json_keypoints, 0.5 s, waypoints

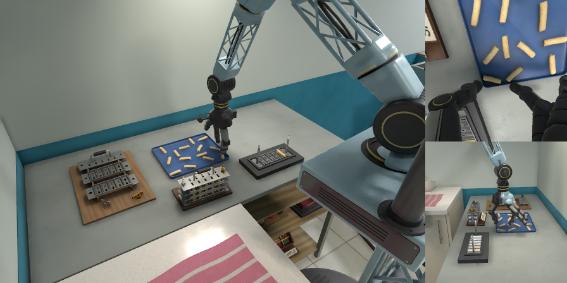R 655 114 886, -1 -1 -100, 94 -34 -1, 57, tips 0 -41 176, 30 125 157, 0 39 178, -30 125 157. Base. Camera -162 745 1590, 67 -49 -56, -58 -82 1
{"arm": {"points": [656.7, 115.8, 1005.7, 618.8, 127.4, 886.1, 691.5, 101.2, 885.4], "thumb": [0.0, -41.1, 175.7], "index": [30.3, 124.5, 156.9], "middle": [0.0, 39.4, 178.2], "ring": [-30.3, 124.5, 156.8]}, "base": [0.0, 0.0, 0.000]}

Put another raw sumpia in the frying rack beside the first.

{"arm": {"points": [730.8, 300.5, 1002.1, 697.1, 320.3, 882.2, 762.4, 277.9, 882.1], "thumb": [0.0, -41.5, 175.7], "index": [30.3, 123.9, 157.6], "middle": [0.0, 39.7, 178.2], "ring": [-30.3, 123.9, 157.6]}}
